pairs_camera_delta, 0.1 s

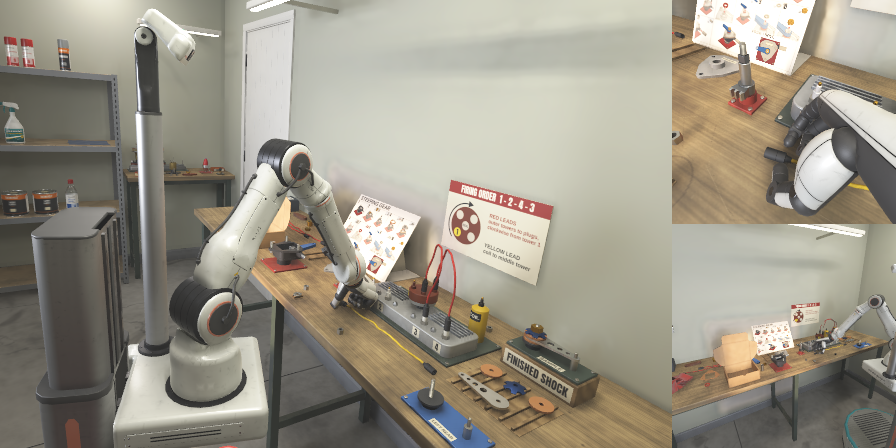R 28 278 1498, -38 73 57, 74 -13 66, 16, tips 24 40 155, 24 93 156, 9 62 106, -14 57 94, -30 55 85. Base. Camera 681, 8 -96 -27

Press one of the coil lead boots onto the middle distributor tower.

position x=-2 y=+8 z=+7 rotation rx=+0.3 ry=+0.4 rz=-0.2 thumb thumb_x=+0 thumb_y=+0 thumb_z=+0 index index_x=+0 index_y=+0 index_z=+0 middle middle_x=+0 middle_y=+0 middle_z=+0 ring ring_x=+0 ring_y=+0 ring_z=-1 little little_x=+0 little_y=+0 little_z=+0 | base forward=+0 left=+0 turn_left=+0.0
